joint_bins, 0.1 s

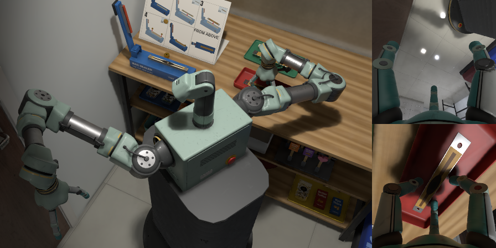R joints 115 110 -113 133 -143 124 45, 216 -507 807, -1 -9 -100, -43 90 -8, 63, tips 0 -34 147, 36 22 147, -37 22 147. L joints 116 31 45 124 10 125 58, 47 502 1051, 0 0 -100, 0 -100 0, 142, tips 0 82 147, 71 -41 147, -71 -41 147. Torso joints 242. Camera -587 496 2187, 49 -34 -80, -57 -82 1

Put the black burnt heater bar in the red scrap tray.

127 127 136 128 129 135 124 108 128 128 128 127 127 128 129 127 128 128 128 128 128 128 128 128 255 128 128 128 128 128 128 128 128 128 128
